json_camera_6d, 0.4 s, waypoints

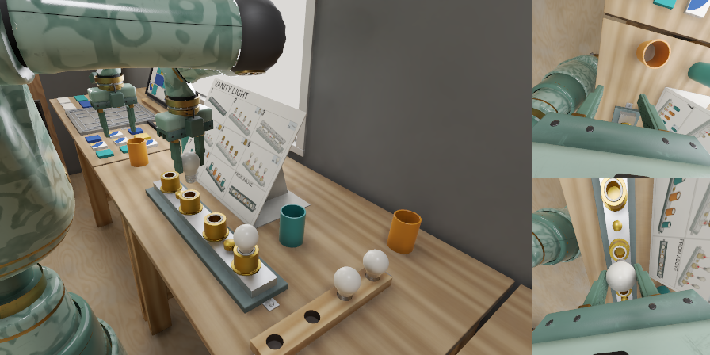R -171 -32 759, -2 88 48, 71 -33 62, 45. L -414 -134 961, -1 88 48, 81 -27 53, 61. Base. Camera 1298, 2 -88 -48
{"right": {"position": [-0.171, -0.032, 0.759], "rotation": [-0.704, -0.353, 0.616, 0.710, -0.331, 0.621], "gripper": 0.045}, "left": {"position": [-0.414, -0.134, 0.961], "rotation": [-0.593, -0.394, 0.702, 0.805, -0.275, 0.526], "gripper": 0.061}, "base": [0.000, 0.000, 0.000]}

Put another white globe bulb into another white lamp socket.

{"right": {"position": [-0.173, -0.017, 0.765], "rotation": [-0.781, -0.314, 0.540, 0.624, -0.368, 0.689], "gripper": 0.042}, "left": {"position": [-0.414, -0.135, 0.961], "rotation": [-0.594, -0.391, 0.703, 0.804, -0.271, 0.529], "gripper": 0.061}, "base": [0.000, 0.000, 0.000]}
